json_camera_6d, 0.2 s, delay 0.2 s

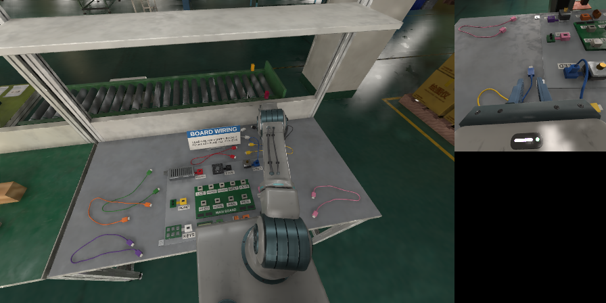R 254 -5 958, 18 98 2, -97 18 -15, 27. Base. Camera 802, 0 -61 -79
{"arm": {"position": [0.254, -0.005, 0.958], "rotation": [0.149, -0.008, -0.989, -0.973, 0.180, -0.148], "gripper": 0.027}, "base": [0.000, 0.000, 0.000]}

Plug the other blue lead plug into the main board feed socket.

{"arm": {"position": [0.259, 0.022, 0.948], "rotation": [0.149, -0.007, -0.989, -0.973, 0.179, -0.148], "gripper": 0.027}, "base": [0.000, 0.000, 0.000]}
